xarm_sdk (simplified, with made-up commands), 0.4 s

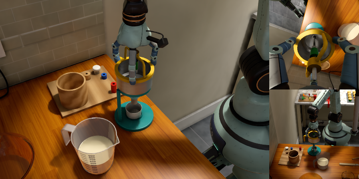R 360 -23 218, -1 0 -100, 94 35 -1, 109, tips 0 -62 147, 55 30 146, -55 30 147. Base. Camera 410 620 713, -6 -74 -67, -100 7 0
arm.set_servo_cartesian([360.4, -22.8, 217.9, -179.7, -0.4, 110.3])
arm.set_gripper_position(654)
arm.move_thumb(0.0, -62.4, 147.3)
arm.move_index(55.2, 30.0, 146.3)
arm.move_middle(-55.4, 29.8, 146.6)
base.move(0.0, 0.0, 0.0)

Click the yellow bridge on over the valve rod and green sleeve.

arm.set_servo_cartesian([360.2, -22.6, 203.0, -179.5, -0.3, 110.3])
arm.set_gripper_position(565)
arm.move_thumb(0.0, -23.9, 142.1)
arm.move_index(1.5, 2.0, 131.3)
arm.move_middle(-2.6, 1.1, 131.2)
